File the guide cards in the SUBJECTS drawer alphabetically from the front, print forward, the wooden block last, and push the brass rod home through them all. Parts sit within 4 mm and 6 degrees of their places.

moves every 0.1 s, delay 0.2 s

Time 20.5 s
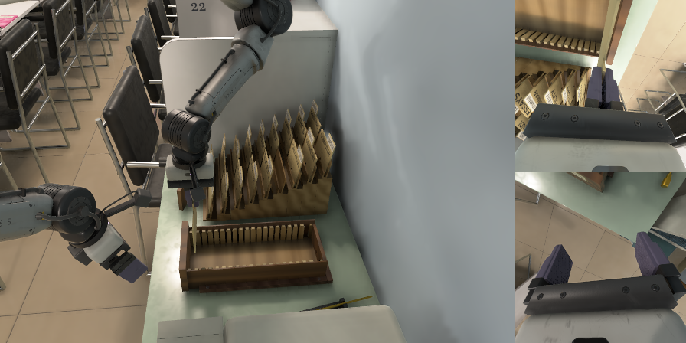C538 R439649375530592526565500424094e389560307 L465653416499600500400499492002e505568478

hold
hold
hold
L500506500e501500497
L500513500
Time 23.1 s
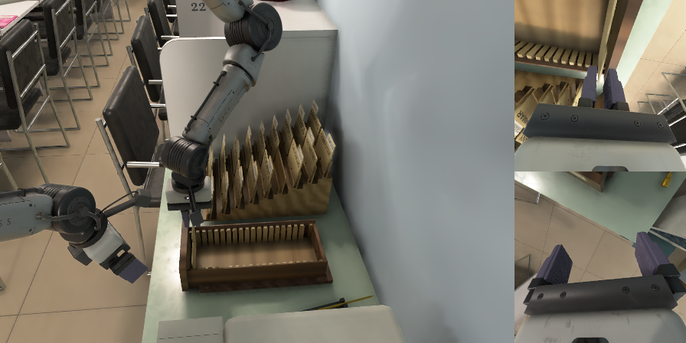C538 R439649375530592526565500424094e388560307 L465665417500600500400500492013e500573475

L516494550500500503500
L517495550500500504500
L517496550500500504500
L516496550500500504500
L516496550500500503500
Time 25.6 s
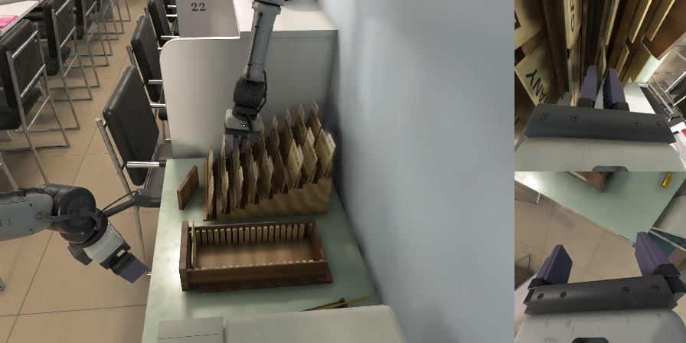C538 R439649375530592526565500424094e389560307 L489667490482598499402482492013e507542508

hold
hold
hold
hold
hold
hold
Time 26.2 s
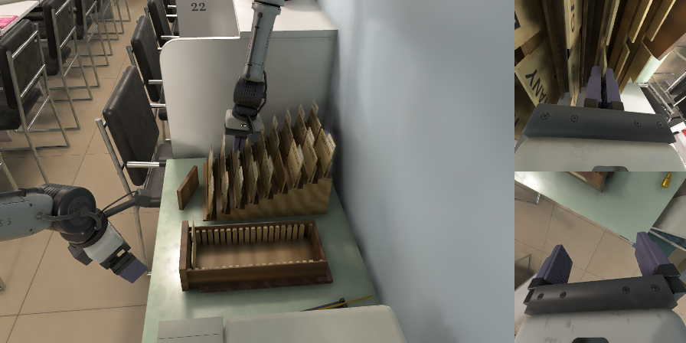C538 R439649375530592526565500424094e388560307 L489667491482598499402482492003e507542508

hold
L501493500
L502484500
L503469500
L502457497
L500451491
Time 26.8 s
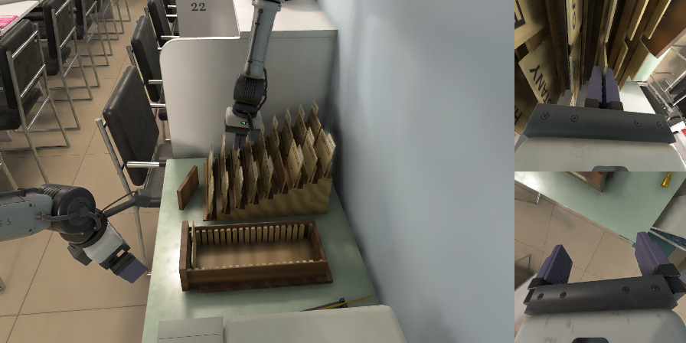C538 R439649375530592526565500424094e388560307 L489663491482598499402482492003e508539509

L495452483500500499500
L487465471500500498500
L481481461500500497500
L477498453500500497500
L477508451500500497500
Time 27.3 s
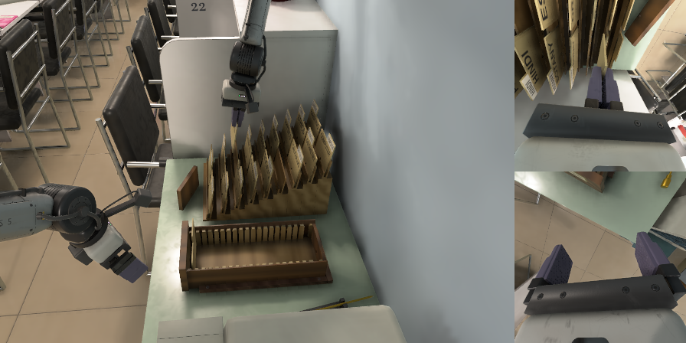C538 R439649376530592526565500424094e388560307 L487641484484599499402484492003e508521516

L480511450500500497500
L482510448500500497500
L486508447500500497500e504539470
L489506446500500497500
L492505445500500497500
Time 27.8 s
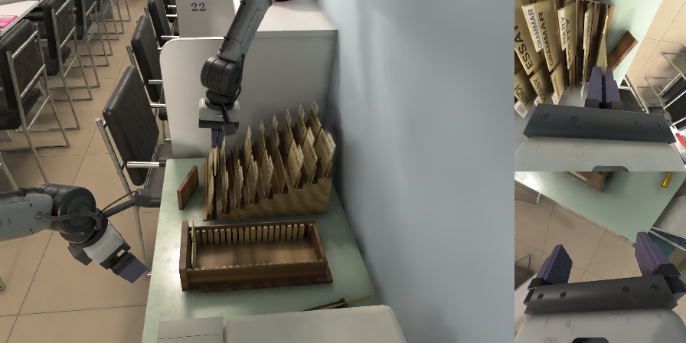C538 R439649375530592526565500424094e389560307 L476643458490599500401490492003e509538507

L494504445500500497500
L496503445500500497500
L497502445500500497500
L497502445500500498500e499524455
L497504447500500498500
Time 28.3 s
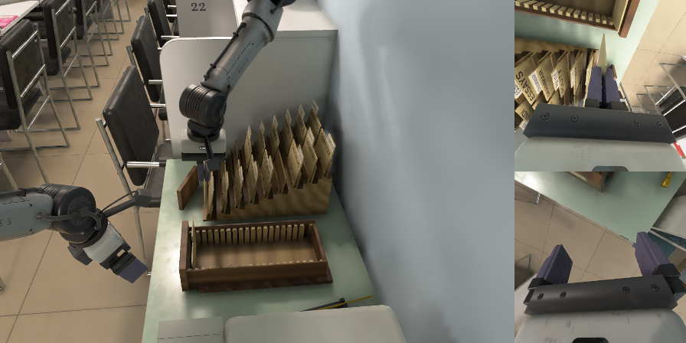C538 R439649375530592526565500424094e389560307 L471646429495600500400495492003e510557489

L498514455500500498500
L497523466500500498500
L498524481
L499519492
L501510500
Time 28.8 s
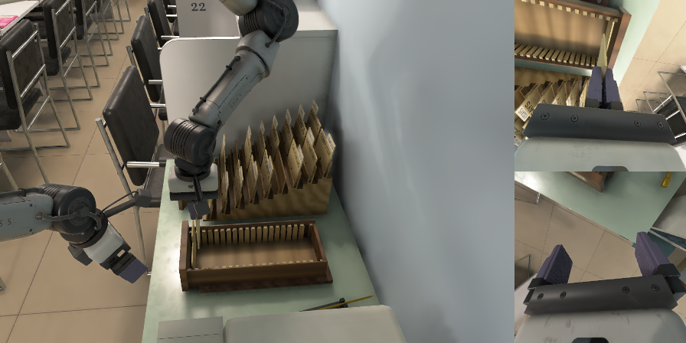C538 R439649375530592526565500424094e389560307 L469651404499600500400499492002e507569467

hold
hold
hold
L500507500
L500514499
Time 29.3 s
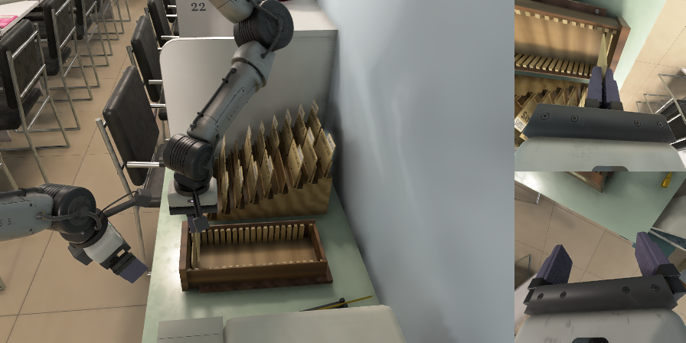C538 R439649375530592526565500424094e389560307 L469656402500600500400500492002e504571465

L499519499
L500521500
L501525501
L500527500e491510490
L499524500
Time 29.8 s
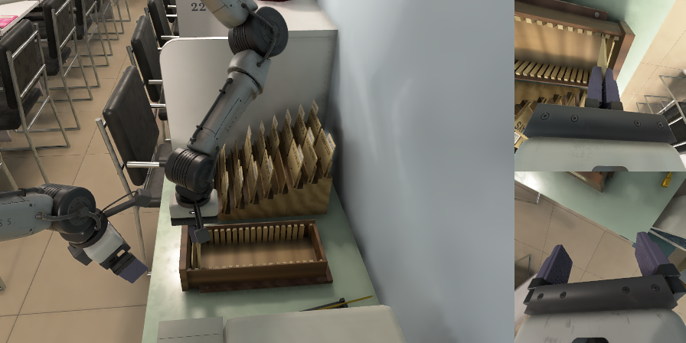C538 R439649375530592526565500424094e388560307 L469665402500600500400500492002e502574463

L500518499500500499511
L500510500
hold
hold
hold
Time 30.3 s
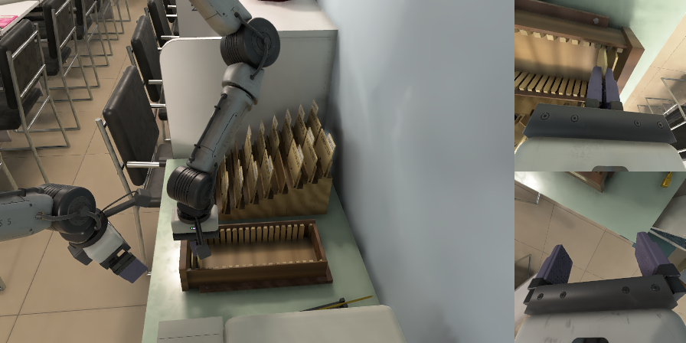C538 R439649375530592526565500424094e389560307 L469675402500600500400500492002e497578460

hold
hold
hold
L500493500
L501484501
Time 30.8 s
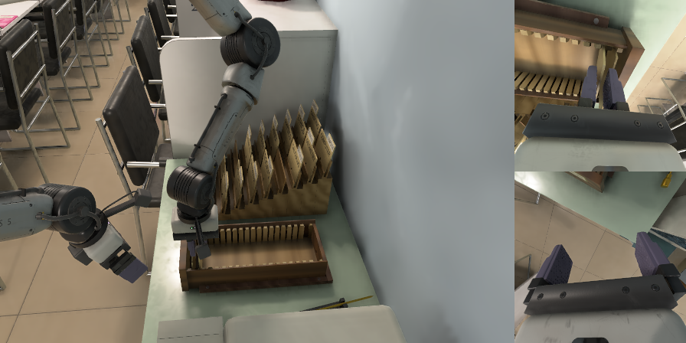C538 R439649375530592526565500424094e388560307 L469675402500600500400500492013e497578460

L504473505
L509466512501500500500
L517470525503500501500
L525479536504500501500e520473529
L529485543504500501500e518471532
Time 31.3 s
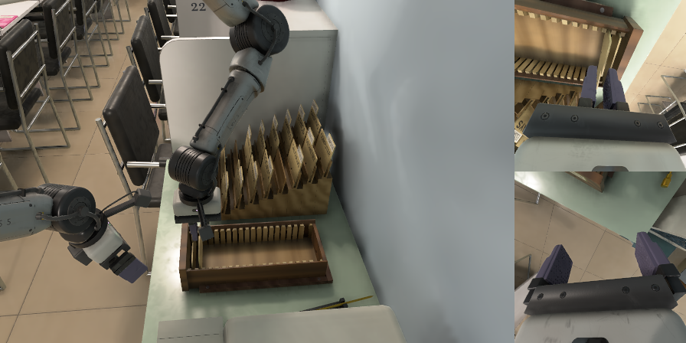C538 R439649375530592526565500424094e388560307 L471663405500600501400500492013e502574465

L531487545503500501500e515470533
L530488546504500501500
L530488545504500501500
L530487544504500501500
L531487545504500500500
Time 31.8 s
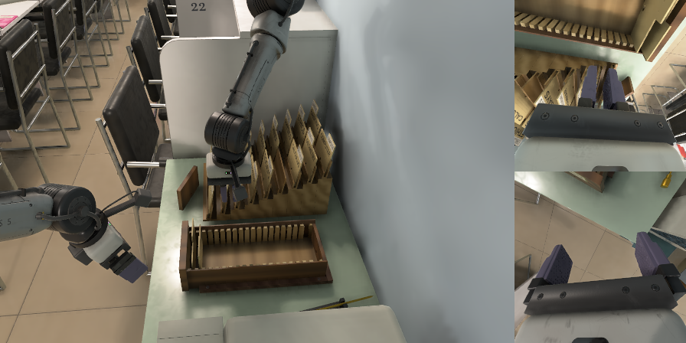C538 R439649375530592526565500424094e388560307 L487655428499600508400500492013e511558481

L531487545504500500500
L531488545504500501500
L531488544504500501500
L530487544504500501500
L530487545504500501500
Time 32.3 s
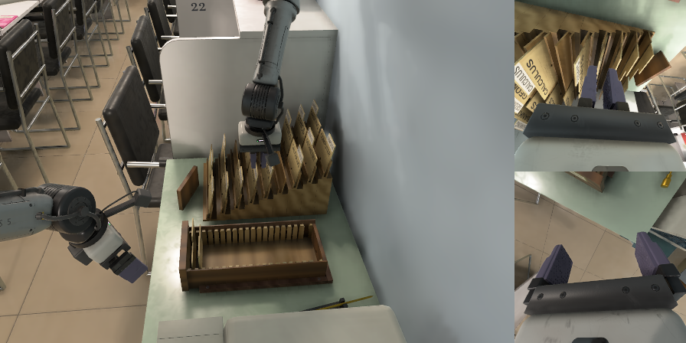C538 R439649375530592526565500424094e388560307 L505648452498599515400499492013e514542497

L531487545503500500500
L531487544503500500500
L530487545504500501500
L531487544504500501500
L531487544504500500500
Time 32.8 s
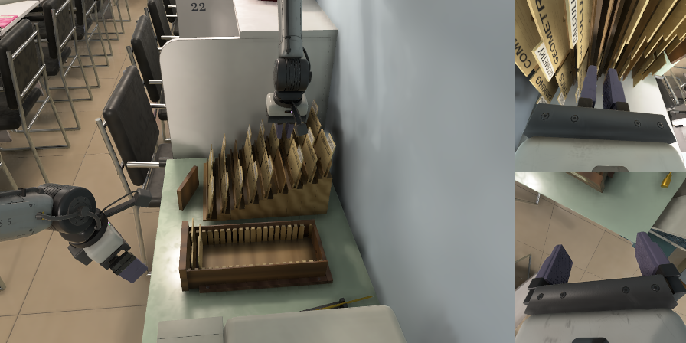C538 R439649375530592526565500424094e388560307 L521641475497598521400499492013e513528508

L531487545504500500500
L530488545504500501500
L530490542504500501500
L527493538503500500500
L520500527502500500500
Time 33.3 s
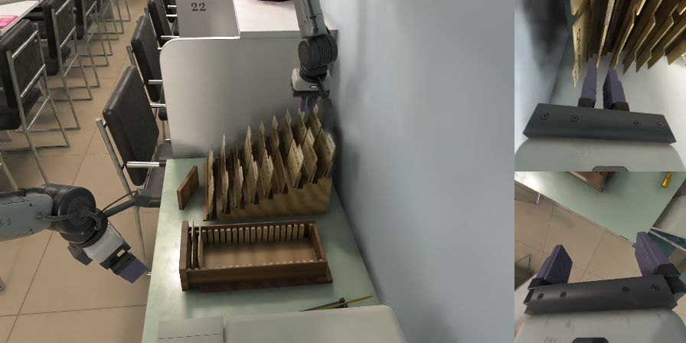C538 R439649375530592526565500424094e388560307 L538634499495596528400498492013e511519514

L513506515
L506506504
L501502501
hold
L500500500501500500500
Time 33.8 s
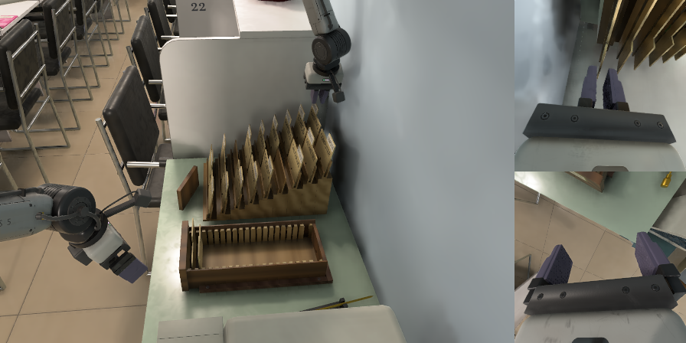C538 R439649375530592526565500424094e388560307 L546635508495595530400498492013e511520513

hold
hold
L499507500
L498515500
L498519499
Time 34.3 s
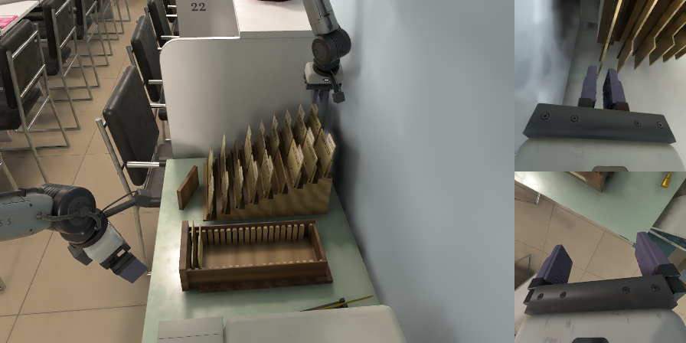C538 R439649375530592526565500424094e388560307 L546635508495595531400498491013e511521513

L498517500e504511491
L496510500
L495503499500500499496
L493500500
L493500500
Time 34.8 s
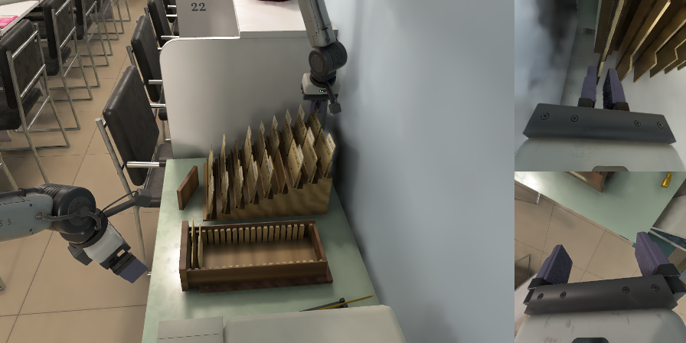C538 R439649375530592526565500424094e388560307 L545642508495595531400498492013e512526509

L496500499
hold
hold
L500500500500500500491
hold
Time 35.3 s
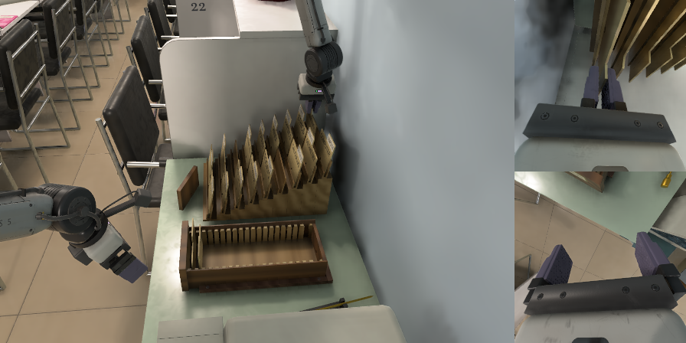C538 R439649375530592526565500424094e388560307 L543642508496595531400499492009e512525510

hold
hold
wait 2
L500493500
L500484500
L500470499
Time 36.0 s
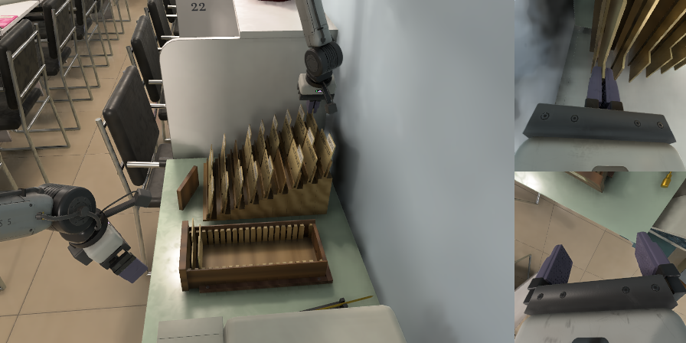C538 R439649375530592526565500424094e388560307 L542642508496595531400498492003e512525510

L499459495
L497453489
L494454480
L490462468
L487472458
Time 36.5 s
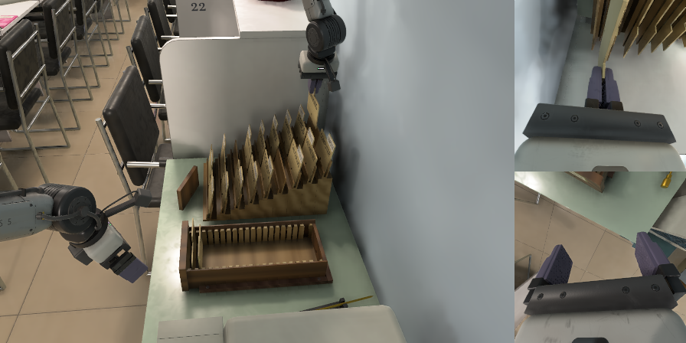C538 R439649375530592526565500424094e388560307 L541623505496595531400499492003e509512517

L486485452
L485494449
L484502448
L483506449
L481509450
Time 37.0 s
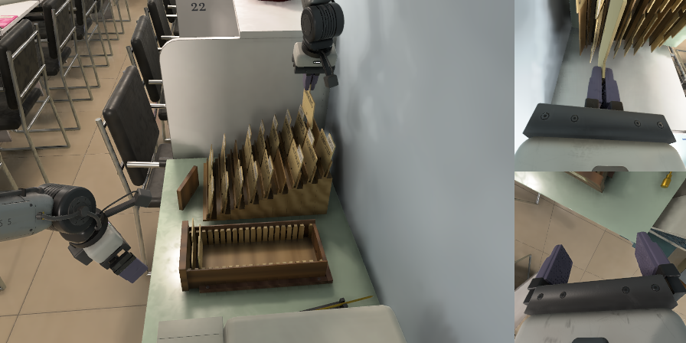C538 R439649375530592526565500424094e388560307 L534613482496595531400499491003e508509518

L478510451
L475513453
L473515456e512527474
L471518459499501500500e511527471
L469519461
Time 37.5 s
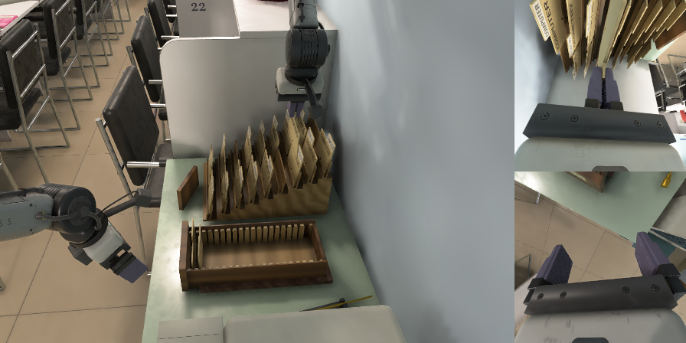C538 R439649375530592526565500424094e389560307 L522618456496595531400499491003e515523507

L466522465500500499500
L463523468
L462525470
L462525472
L461526473
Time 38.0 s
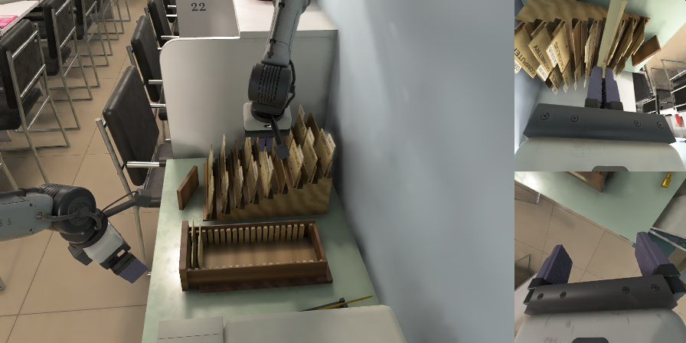C538 R439649375530592526565500424094e389560307 L504629437497595531400500492003e518539492

L461526473e493532468
L461526473
L463525473
L465527476
L470528480
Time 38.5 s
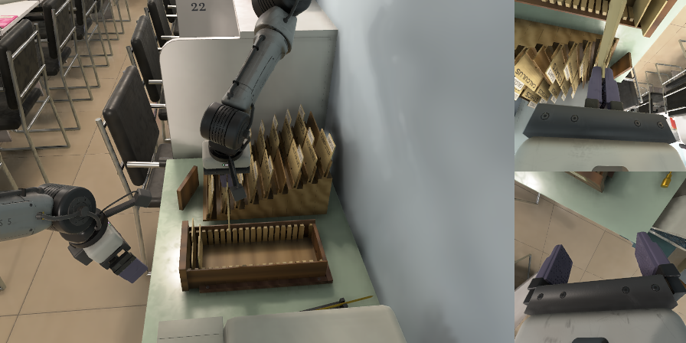C538 R439649375530592526565500424094e389560307 L483643423497595531400500492003e514557475

L481524487
L491517494
L498509499
L500503500
hold
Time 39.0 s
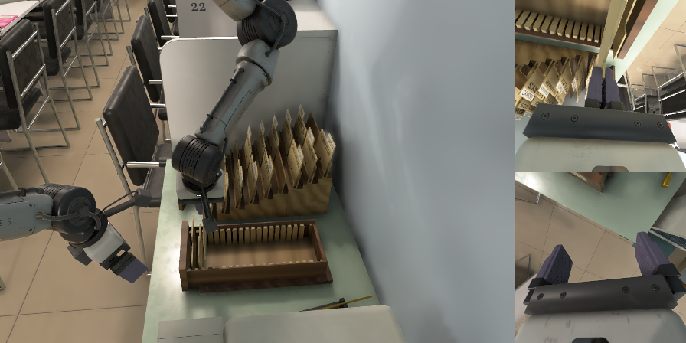C538 R439649375530592526565500424094e389560307 L471655416497595531400500492003e506570464

hold
L501506500500500499500
L501513500
L500519500
L500522500
L501526500
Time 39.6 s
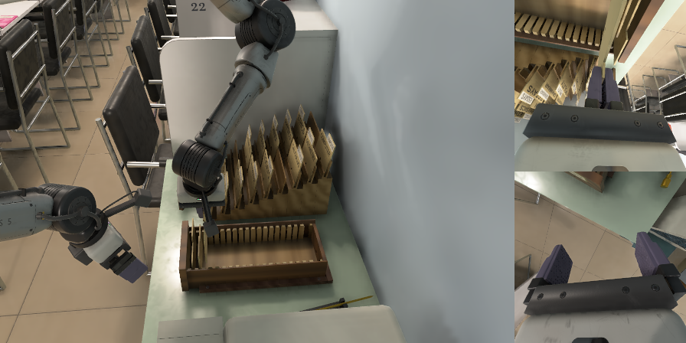C538 R439649375530592526565500424094e389560307 L472658416498595531400500492003e505571463

L500528500e491510490
L500524500
L500518499500500500511
L500510500
hold
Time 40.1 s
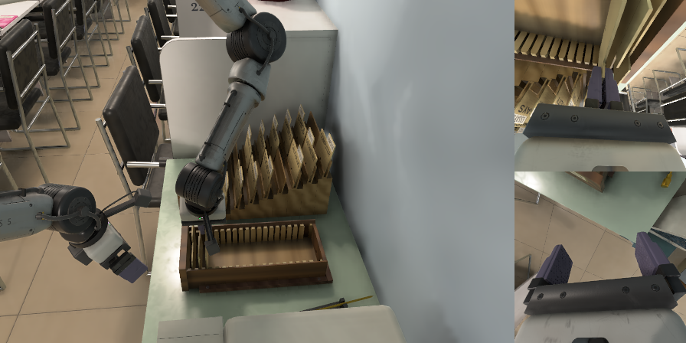C538 R439649375530592526565500424094e389560307 L472671416498595531400500492003e500576459

hold
hold
hold
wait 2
L500494500
L500486501
